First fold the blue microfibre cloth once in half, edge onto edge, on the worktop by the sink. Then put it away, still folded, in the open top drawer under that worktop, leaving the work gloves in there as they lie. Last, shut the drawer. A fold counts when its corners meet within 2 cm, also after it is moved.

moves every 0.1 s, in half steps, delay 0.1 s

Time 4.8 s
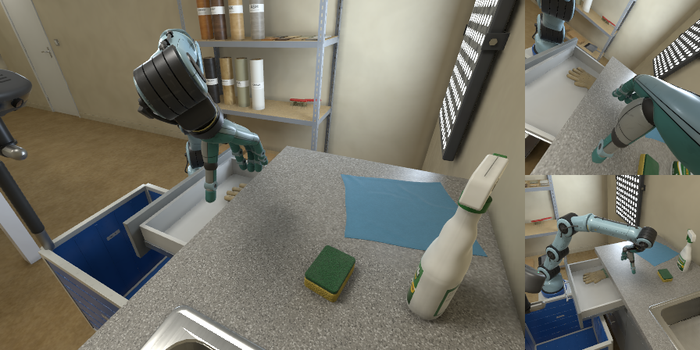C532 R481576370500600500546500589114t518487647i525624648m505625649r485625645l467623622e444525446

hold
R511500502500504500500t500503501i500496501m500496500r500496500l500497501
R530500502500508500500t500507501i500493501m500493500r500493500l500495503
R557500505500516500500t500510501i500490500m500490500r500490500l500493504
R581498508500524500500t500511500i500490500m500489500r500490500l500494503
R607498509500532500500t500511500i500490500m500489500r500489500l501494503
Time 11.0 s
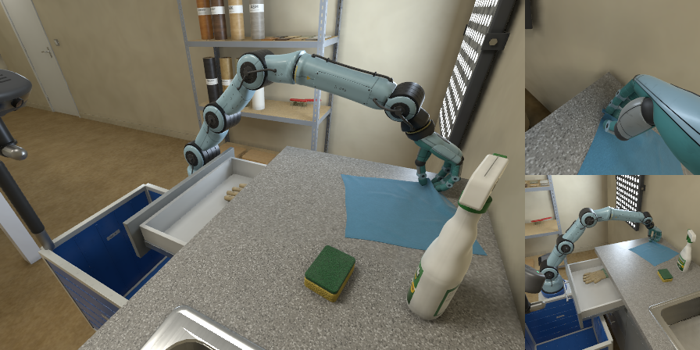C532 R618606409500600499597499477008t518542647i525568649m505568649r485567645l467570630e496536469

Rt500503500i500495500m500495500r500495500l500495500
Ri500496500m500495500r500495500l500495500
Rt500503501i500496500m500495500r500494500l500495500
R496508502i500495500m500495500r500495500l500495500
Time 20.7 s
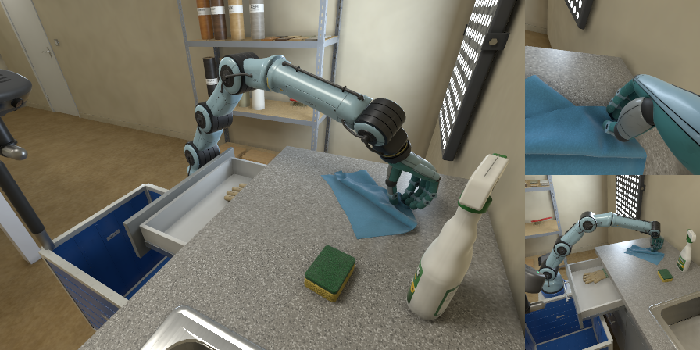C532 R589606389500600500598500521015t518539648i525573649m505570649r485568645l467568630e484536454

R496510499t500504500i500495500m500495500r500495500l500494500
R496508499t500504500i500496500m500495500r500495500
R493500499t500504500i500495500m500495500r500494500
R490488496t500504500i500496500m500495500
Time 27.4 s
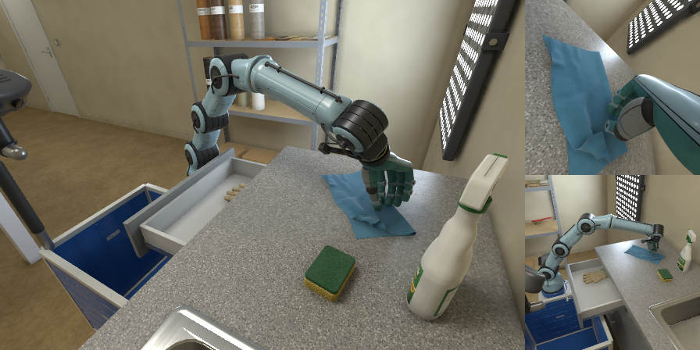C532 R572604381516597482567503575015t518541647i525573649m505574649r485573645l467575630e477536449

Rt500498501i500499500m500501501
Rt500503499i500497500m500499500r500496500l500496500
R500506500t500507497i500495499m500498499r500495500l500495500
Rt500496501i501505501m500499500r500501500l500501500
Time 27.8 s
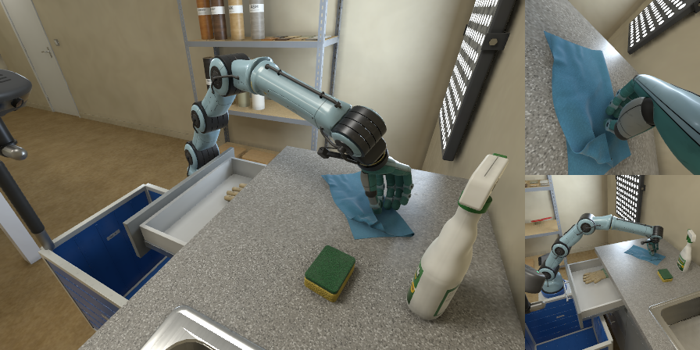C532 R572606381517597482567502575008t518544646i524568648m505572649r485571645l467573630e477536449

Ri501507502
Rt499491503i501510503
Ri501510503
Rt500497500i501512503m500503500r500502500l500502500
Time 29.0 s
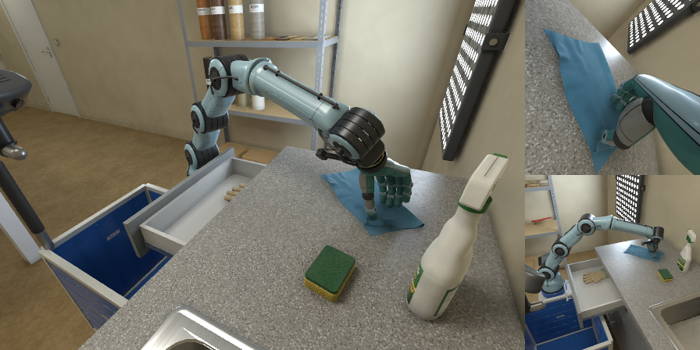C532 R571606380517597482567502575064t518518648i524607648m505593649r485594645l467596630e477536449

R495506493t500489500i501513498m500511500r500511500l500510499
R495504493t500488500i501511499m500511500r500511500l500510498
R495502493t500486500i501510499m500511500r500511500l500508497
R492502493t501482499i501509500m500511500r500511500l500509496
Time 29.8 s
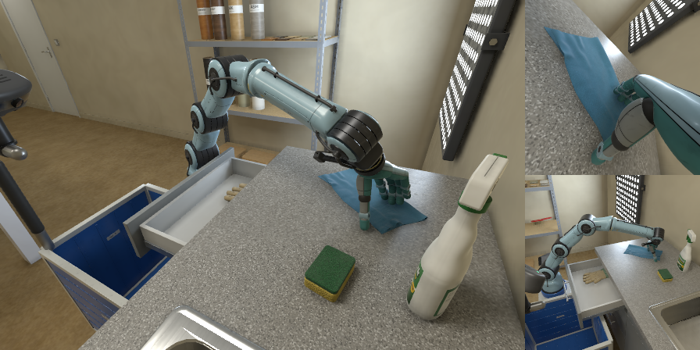C532 R569606378517597482567502575114t518484646i526632645m505624649r485621645l468618625e477536448

R494500492t500503502i500493503l499504498
R494500492i500490503m500501500
R494502492500500500500i500488504m500495501
R492502493i500488504m500493501
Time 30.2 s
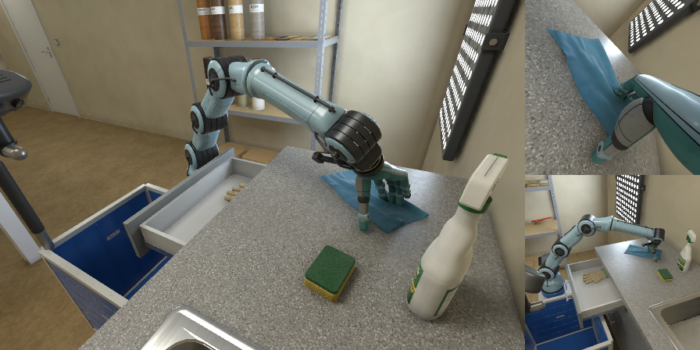C532 R568606377517597482567502575114t518487647i525625647m505630648r485625645l467623623e476537447

R492504493501500498500i500489504
R494504492i500488503
R494506492i500489502
R494506492500500500500i500491502
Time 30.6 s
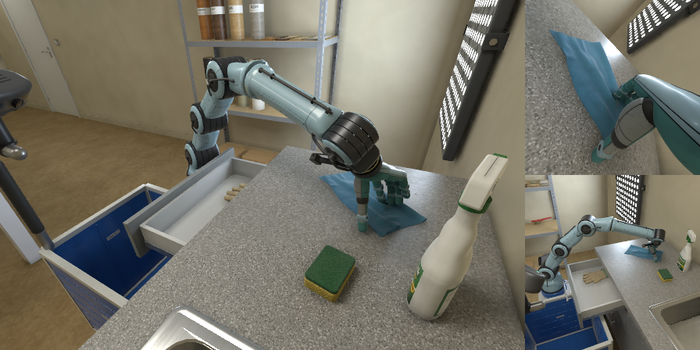C532 R568606376518597484567500575114t518488647i524616650m505625649r485625645l467623623e476537446

R492508493
R492508493502500501500i501494501
R494508492i501494501
R492508491502500501500
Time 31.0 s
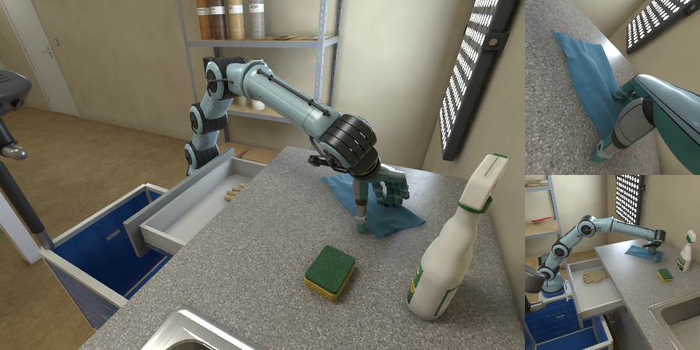C532 R567606375519597484567499575114t518488647i524614651m505625649r485625645l467623623e475537445

R492508491500500500500
R492508491i502496501
R494508492i502495501
R494508492
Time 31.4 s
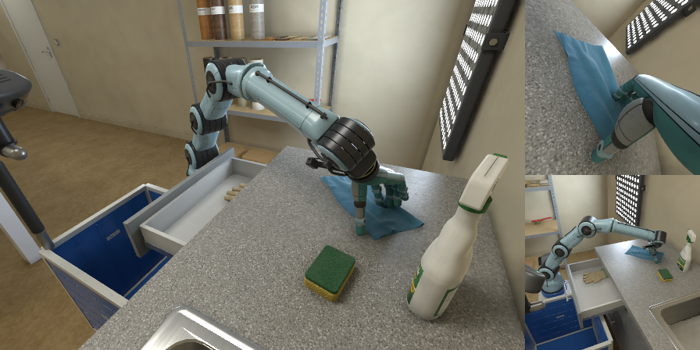C532 R566606374520597486567498575114t518488647i524615651m505625649r485625645l467623623e475538444

R494508492499500502500
R494508492
R494508492
R492508493
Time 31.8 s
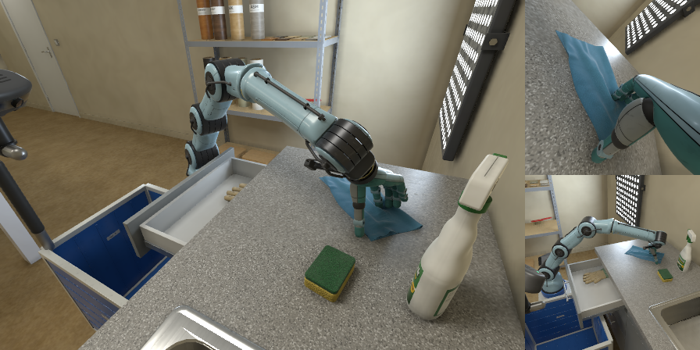C532 R565606373520597486567497575114t518488647i525614651m505625649r485625645l467623623e474538443

R492508493
R494504495
R497492495
R498480496
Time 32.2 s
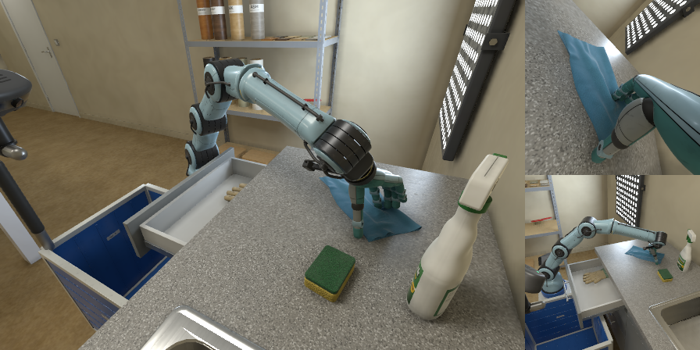C532 R564606372520597486567497575114t518488647i525614651m505625649r485625645l467623623e474538443

R500470497i500496501
R500466500i499501500
R500474500i499511498
R500484500i500513497
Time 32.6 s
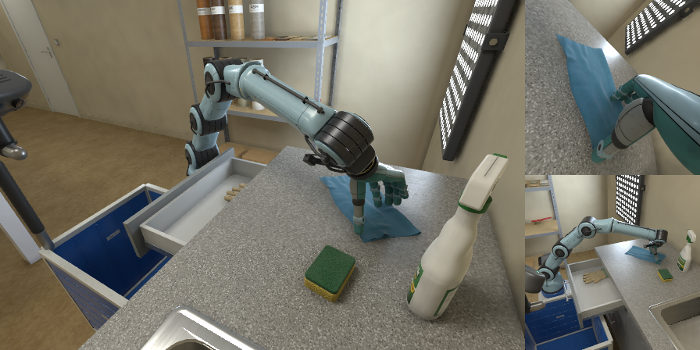C532 R564602371519597485567498575113t518488647i525611652m505625649r485625645l467623623e474538443

Ri500510497
Ri500504499
hold
hold
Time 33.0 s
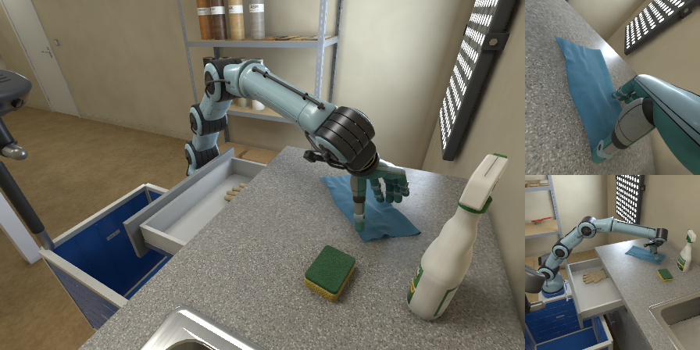C532 R564601371519597485567498575114t518488647i525620650m505625649r485625645l467623623e474538443

R499484510t499506501i500499500m500498500r500498500l500499501
R497470519500502500500t499509501i500495500m500494500r500495500l500496502
R497464527501510498500t500512501i500492500m500491500r500492500l500494503
R499470528503520500500t500511500i500494499m500490500r500490500l500494503
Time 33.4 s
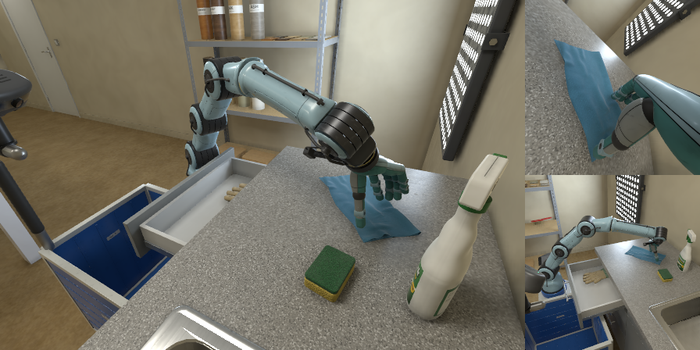C532 R564598373519597485567498574105t518495648i525615651m505621649r485621645l467620624e474537444

R500482530506532500500t500511500i500496498m500489500r500489500l500495503
R500488530506542500500t500510500i500496499m500489500r500489500l500495503
R499494531507548498500t500511500i500493499m500489500r500489500l501493503
R498496533505550497500t500511500i500491500m500489500r500489500l501491503
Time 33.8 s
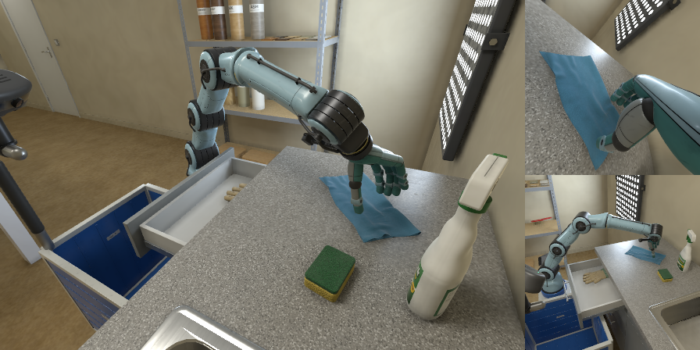C532 R564595377516597484578497562082t518508648i525609649m505607649r485608645l467612628e470531451

R498496536505550497500t500510500i500489500m500489500r500489500l500491502
R498496536505550497500t500509500i500489500m500489500r500489500l500490501
R498496536507550498500t500508500i500489500m500489500r500489500l500490500
R498496536507552498500t500508500i500489500m500489500r500489500l500490500
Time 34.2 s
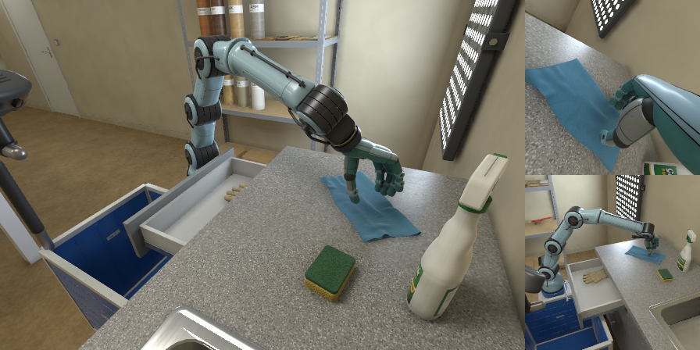C532 R563595382513598484592494539056t518520648i525595649m505593649r485594645l467600630e465524460

R498498536507552498500t500509500i500489500m500490500r500494500l500490500
R498498536506552500500t500502500i500495500m500495500r500495500l500490500
R499498534504550498500t500503500i500495500m500497500r500496500l500496500
R501496535504550498500t500502499i500498500l500496500
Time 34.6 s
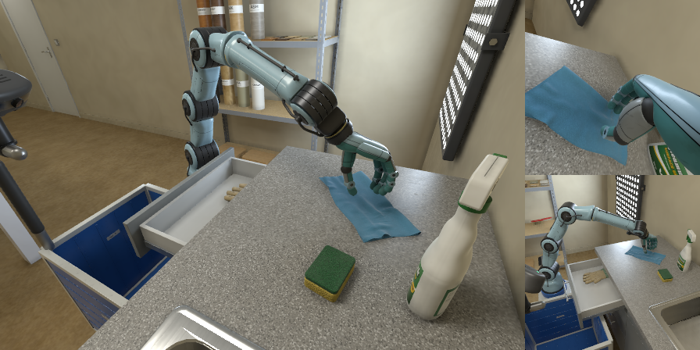C532 R563595388509598485599492512038t518528648i525584649m505582649r485585645l467587630e460519470

R499496534505550497500t501511498i500494499m500497499
R500498537507550498500t500502500i500499500m500499500
R499498534507552498500t500505499i500496499m500498499
R499498534506552500500t499496501i500501501m500501501
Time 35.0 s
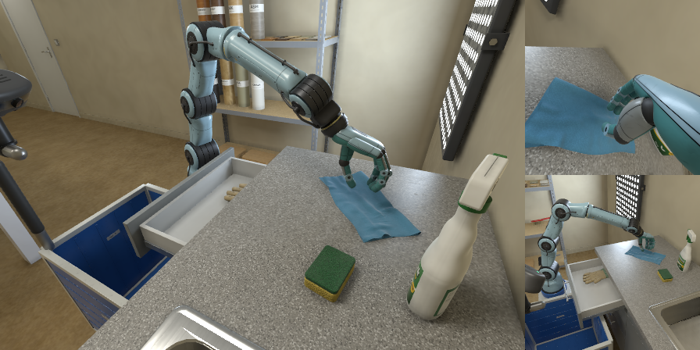C532 R562595393506599486598491485029t518534647i525580649m505580649r485582645l467585630e457515478

R499496534506552500500i500501500
R501496535504550498500
R501496535505550497500
R501496535505550497500
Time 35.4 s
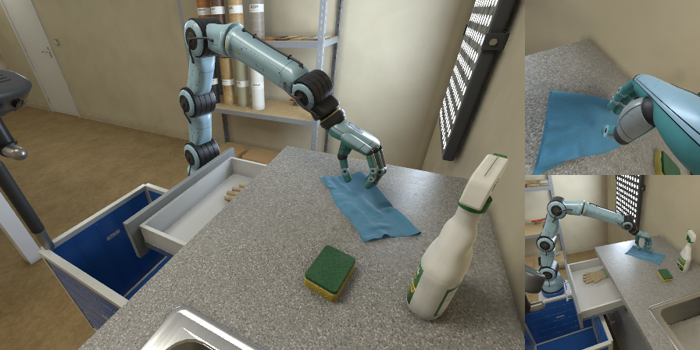C532 R562594398503599488591492458033t518531648i525581649m505581649r485582645l467585630e454513485

R499498534507552498500
R499498534507552498500
R499496534506552500500
R498498533506552500500
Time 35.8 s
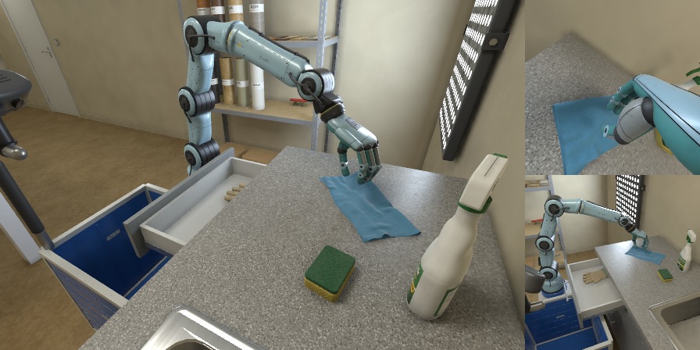C532 R562594404501600491576493435033t518531648i525581649m505581649r485582645l467585630e453511490

R501498533506552500500
R499496531507552498500
R499496531507552498500
R499496531504552498500
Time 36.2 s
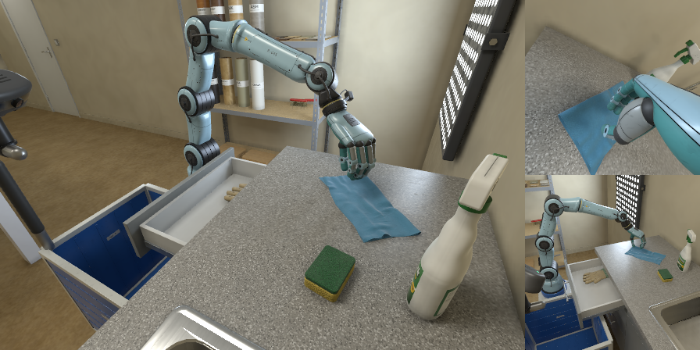C532 R562594409500600494556495417033t518531648i525581649m505581649r485582645l467585630e453511493

R499498531504550498500
R499496531504550498500
R499498528506546500500
R499498526506540500500
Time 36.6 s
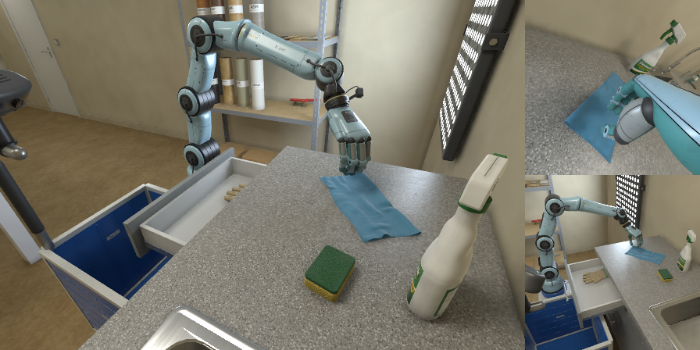C532 R561593414500600497532497405033t518531648i525581649m505581649r485582645l467585630e455511495

R500500521506532500500
R500498516503524500500
R499500510
hold
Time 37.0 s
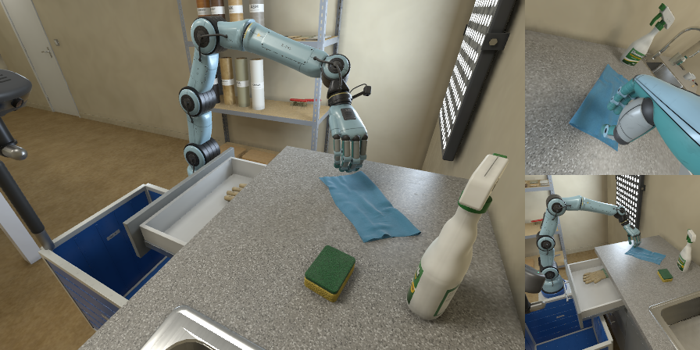C532 R561593417500600499515499401033t518531648i525581649m505581649r485582645l467585630e458512495

hold
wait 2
R498514496502498501500
R498530490500494500500
R496544486500492500500
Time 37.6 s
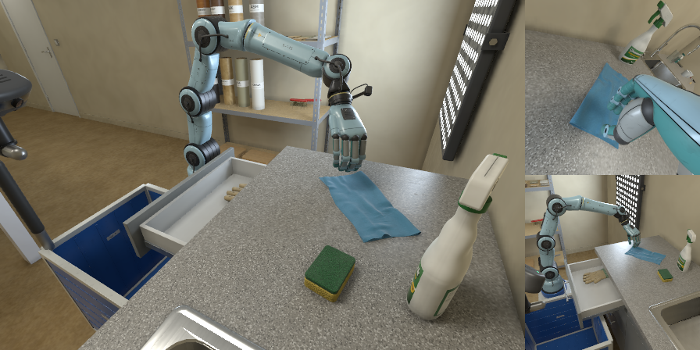C532 R561593418500600500513500401033t518531648i525581649m505581649r485582645l467585630e458512495

R495550485500490500500
R495546488
R497542492
R498538496
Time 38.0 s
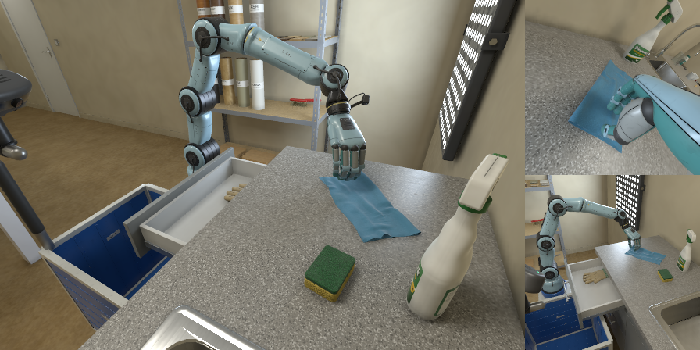C532 R561601415500600500518500402033t518531648i525581649m505581649r485582645l467585630e459513494

R498534499
R500524500
R500514500
hold
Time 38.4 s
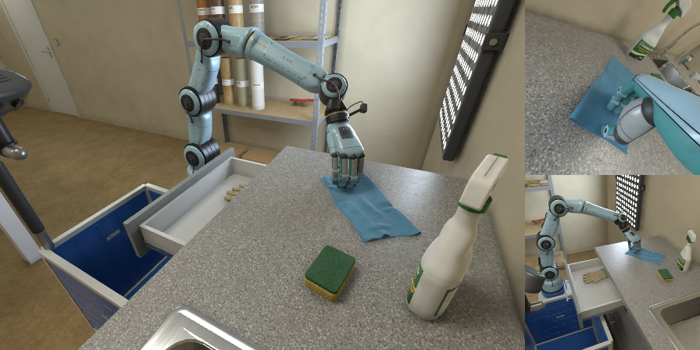C532 R560606415500600500518500402033t517531648i525581649m505581649r485582645l467585630e460514493

hold
R500508500t501502500i500499500m500498499r500498500l500498500
R500510500t501505500i500496500m500494500r500495500l500495500
Rr500495500
Rt501505500i500496500m500495500r500495500l500495500
Rt500505500i500496500m500494500r500495500l500494500
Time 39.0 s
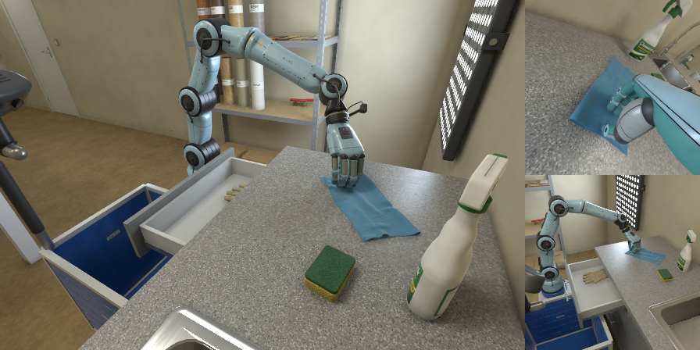C532 R561606415500600500518500402027t517533648i525578649m505577649r485578645l467581630e460514493

Ri500496500r500495500l500494500
Rt500505500i500496500m500495500r500494500l500494500
Rt500505500i500496500m500494500r500494500l500494500
Rt501506500i500496500r500494500l500494500
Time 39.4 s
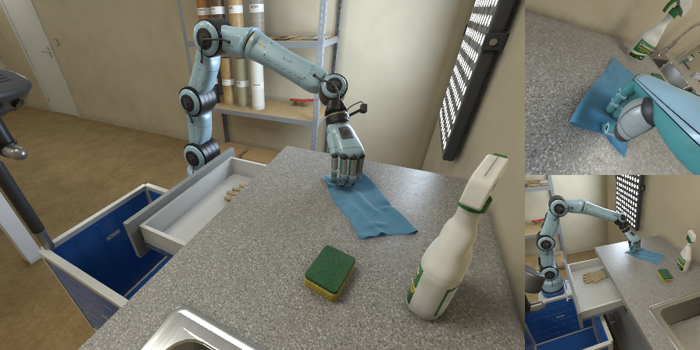C532 R561606415500600500518500402017t517537648i525573649m505570649r485571645l467573630e460514493

Rt501506500i500496501m500494500r500494500l501494500
Rt501506500i500496501m500494500r500494500l501494500
Rt500506500i500495500m500494500r500494500l500494500
Rt500506499i500493499m500494499r500494500l500494500
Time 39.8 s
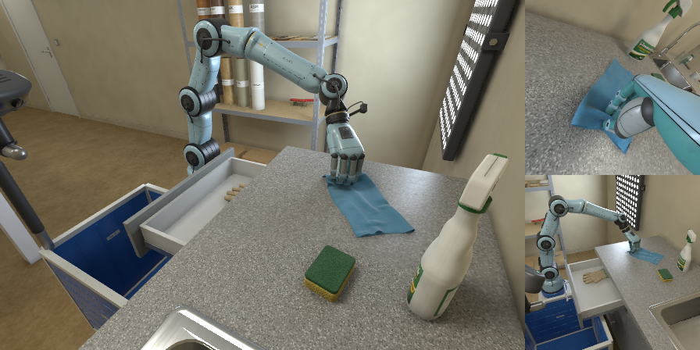C532 R561606415500600500518500402006t518542648i525568650m505564650r485564645l467566630e460514493

R498508499t500502499i500493499m500494499r500495500
R500494497i500493499
R501478493i500493499
R502458489t501508498i500496498
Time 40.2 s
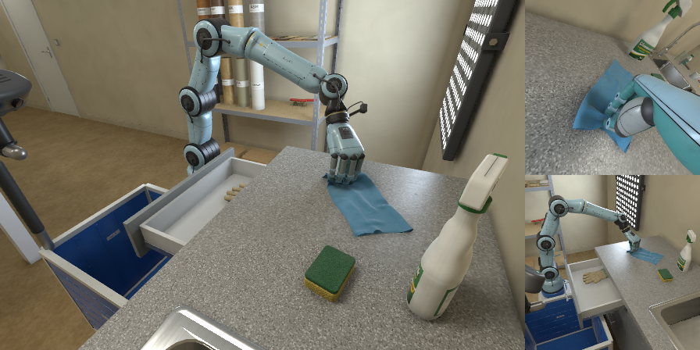C532 R561606415500600500518500402000t518543648i525563650m505559650r485558645l467560630e460514493

R502442486t502523492i499490495m501494497
R502442486t504536484i498483491m501490494
R502450489t505541481i498480491m501488494
R501466493i500479490
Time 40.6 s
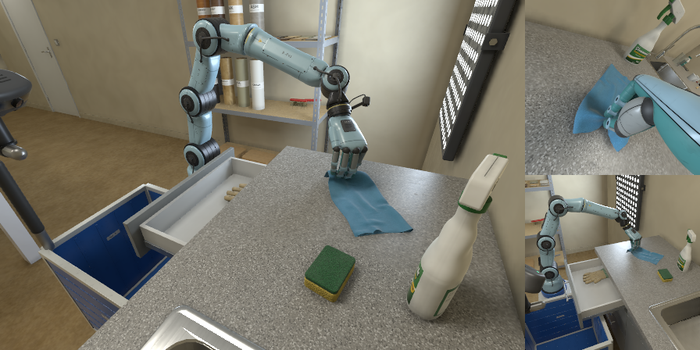C532 R561599413500600500518500402000t517544648i523560649m505558649r485557645l467560630e459513493

hold
Rm503490494
Rt504538481
hold
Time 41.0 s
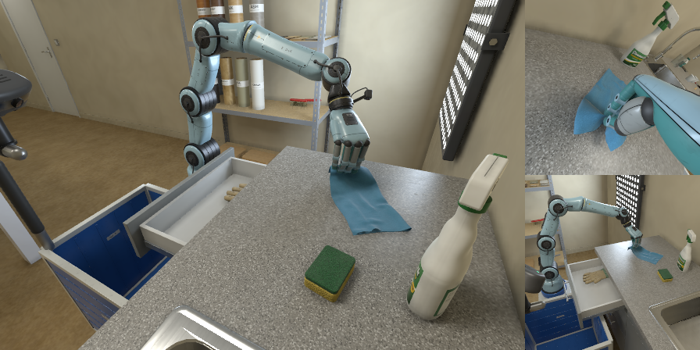C532 R561595412500600500518500402000t519547648i526562650m503556649r485557645l467560630e459513493

hold
hold
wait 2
R501484487
R504468474
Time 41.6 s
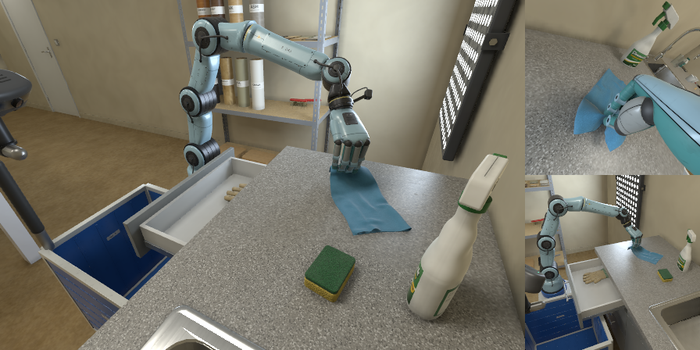C532 R561595412500600500518500402000t520548648i526563650m504557649r485557645l467560630e459513493

R508444454
R510426440
R512410426
R513396418
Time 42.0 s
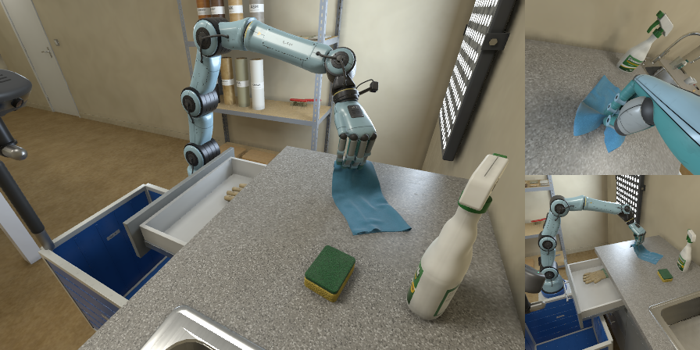C532 R562586406500600500518500402000t520547648i526563650m504557649r485557645l467560630e460513491

R514390414
R514386411500502500500
R513384413500512500500
R509384414498520499500
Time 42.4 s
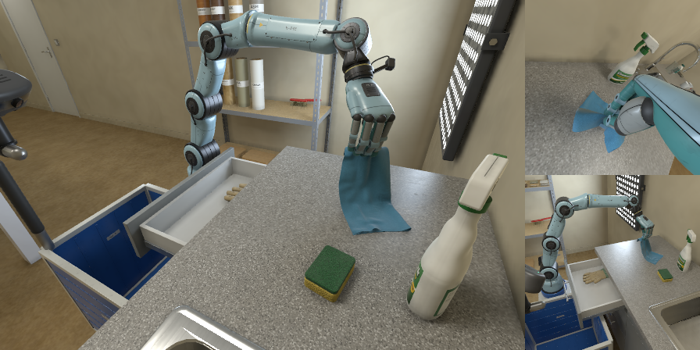C532 R565570392500600500518500402000t520548648i526563650m504557649r485557645l467560630e465515485

R506382417498528499500
R498382421498532499500
R474390429500534500500
R447402445500534500500
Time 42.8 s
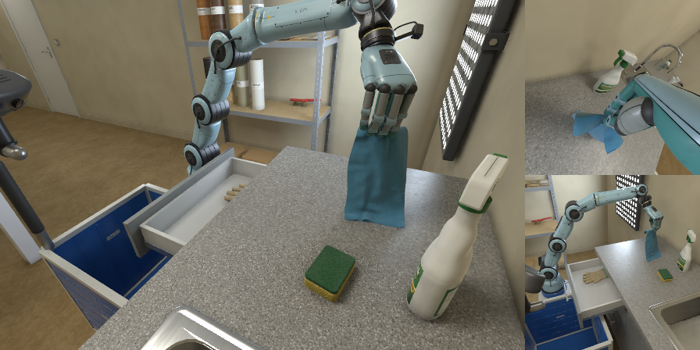C532 R565551380500600500504500400000t520548648i526563650m504557649r485557645l467560630e475521475

R413428469500528500500
R389454493500522500500
R373478511499516502500
R365492520499514502500
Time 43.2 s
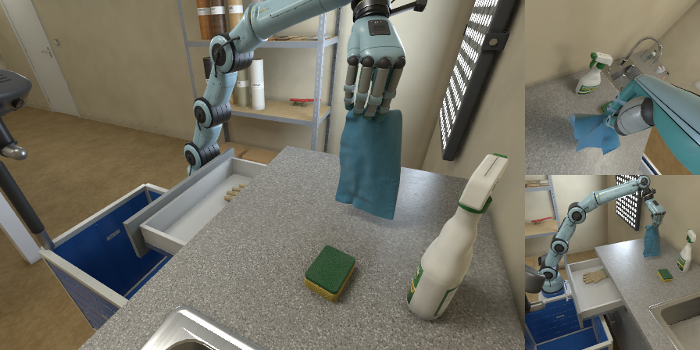C532 R553541375501600500489500401000t520548648i526563650m504557649r485557645l467560630e476523470

R364500527499512502500
R363502529500512500500
R364502530502512501500
R363502529502512501500
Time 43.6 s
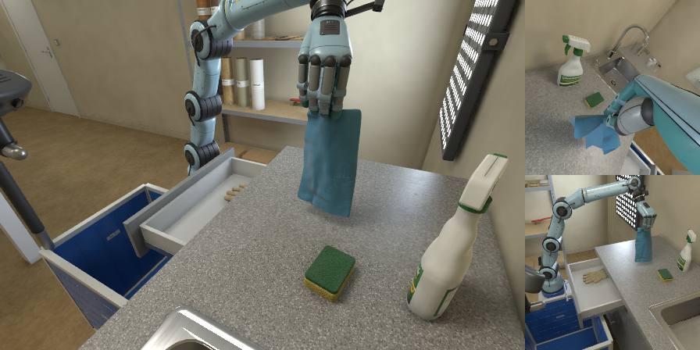C532 R532540378501600500482500402000t520548648i526563650m504557649r485557645l467560630e460514480

R363502529502512501500
R363502529499512502500
R364502530499512502500
R364502530499512502500
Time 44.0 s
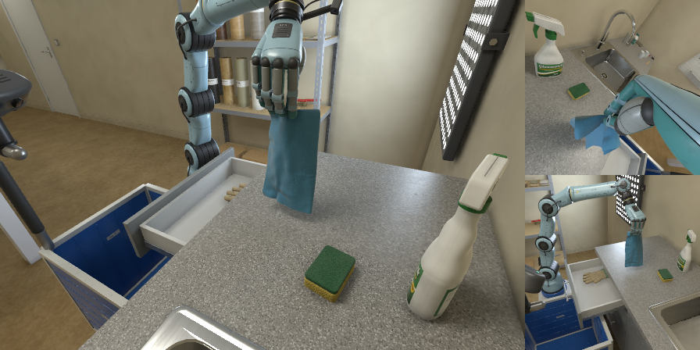C532 R509541383501600500476500403000t520548648i526563650m504557649r485557645l467560630e442508494

R364502527502512501500
R364502527502512501500i497476489
R364502527502512501500
R364502530499512502500
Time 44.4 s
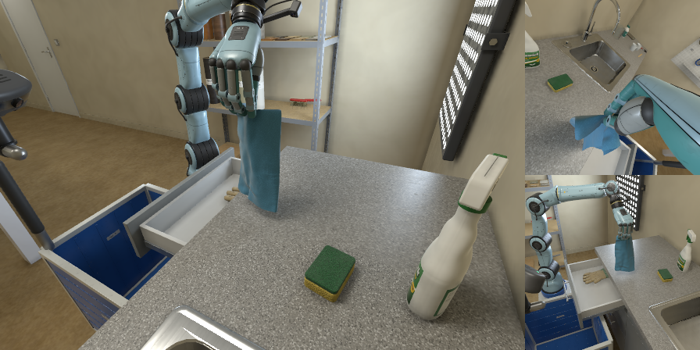C532 R491541386501600500470500404000t520548648i526563650m504557649r485557645l467560630e434506502

R364502530499512502500
R364502530499512502500
R364504527502512501500
R367506527502512501500
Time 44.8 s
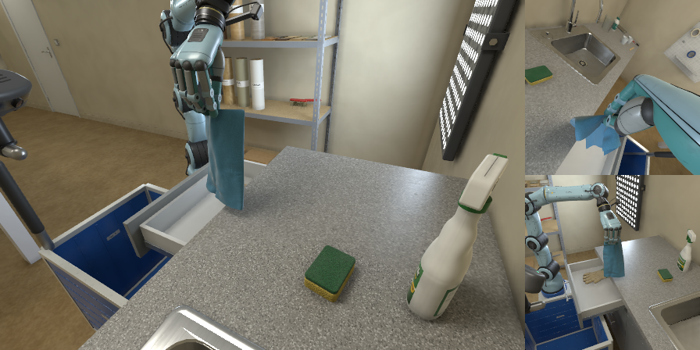C532 R470542391501600500465500406000t520548648i525563650m504557649r485557645l467560630e426506513

R375512521502510501500
R388520516500510503500
R401530509500508503500
R415536503500508503500
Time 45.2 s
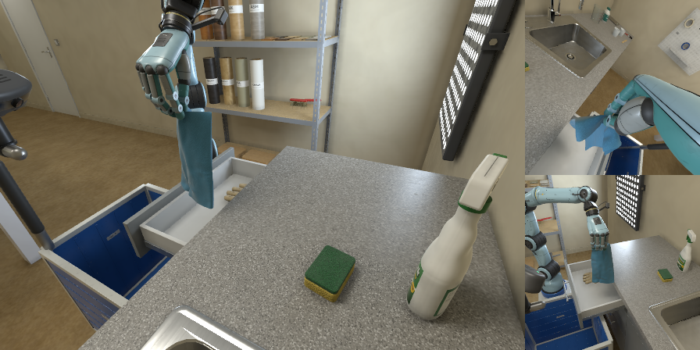C532 R451544394501600500460501409000t520548648i525563650m504557649r485557645l467560630e423507523

R426542499499506502500
R434550493499506502500
R439556491499506502500
R443558489500506500500
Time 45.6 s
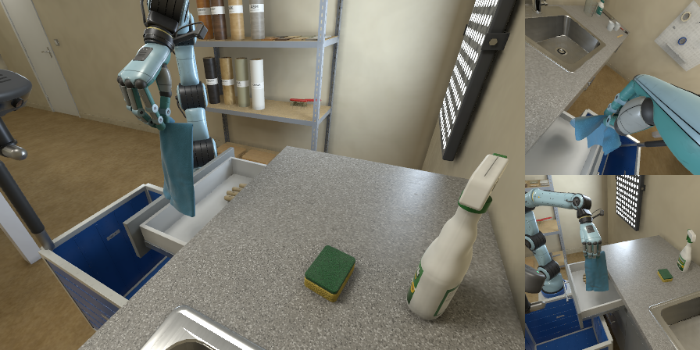C532 R439550393500600500457500410000t520548648i525563650m504557649r485557645l467560630e423507527

R451554489500506500500
R458544490
R471530493
hold
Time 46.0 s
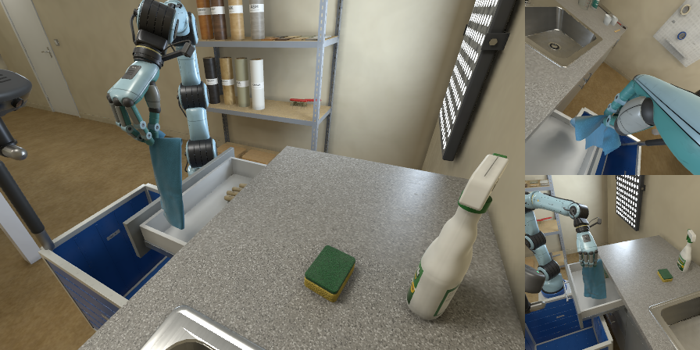C532 R432558392501600500454501411000t520548648i525563650m504557649r485557645l467560630e425508528

hold
hold
hold
R500500500
